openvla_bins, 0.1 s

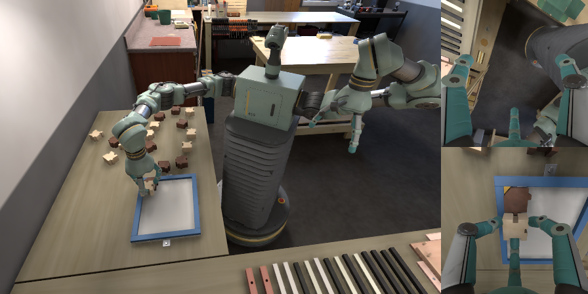R -264 134 810, -2 75 67, 93 26 -26, 42, tips 0 -30 147, 27 18 147, -21 13 146. L 371 -49 713, -3 76 65, -89 -31 33, 142, tips 0 82 147, 71 -41 147, -71 -41 147. Base. Camera 703, 3 -76 -64

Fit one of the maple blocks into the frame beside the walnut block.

128 129 129 128 128 128 49 128 128 128 128 128 128 128 128 128 128 128 128 128 128 128 255 128 128 128 128 128 128 128 128 128 128 128 128
